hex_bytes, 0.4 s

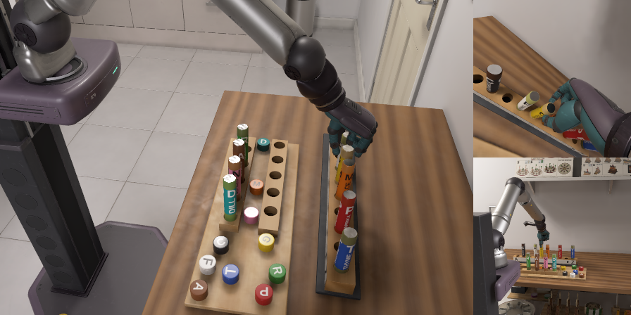R 229 552 659, 0 100 0, 99 0 -16, 18, tips 16 23 124, 16 66 126, 7 45 63, -10 43 56, -22 42 51. Base. Camera 685, 0 65 76, 100 1 0

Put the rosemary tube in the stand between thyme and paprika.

88152460C800800800B327F37FC8017FD83B8007F97F286C8017EB84A8047EB84D800800800
